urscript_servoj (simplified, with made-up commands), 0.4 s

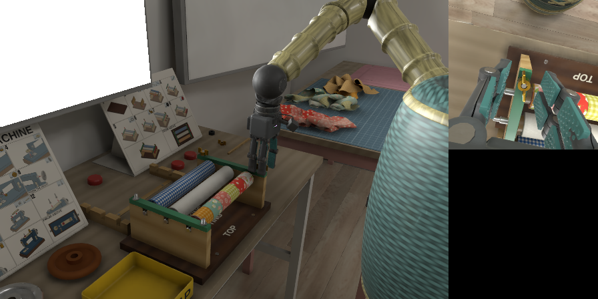R joints 129 33 59 131 -69 -65 -98, 512 -46 897, 0 0 -100, -4 100 0, 42. Torso joints 501. Base. Camera 19 851 1394, 52 -75 -41, -81 -58 4
servoj([2.2495, 0.5837, 1.0364, 2.2891, -1.2010, -1.1386, -1.7105])
rq_move(159)
set_torso([0.501])
set_base([0.000, 0.000, 0.0000])

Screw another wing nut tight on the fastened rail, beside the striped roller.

servoj([2.2947, 0.5583, 0.9841, 2.2910, -1.1770, -1.0898, -1.3328])
rq_move(236)
set_torso([0.502])
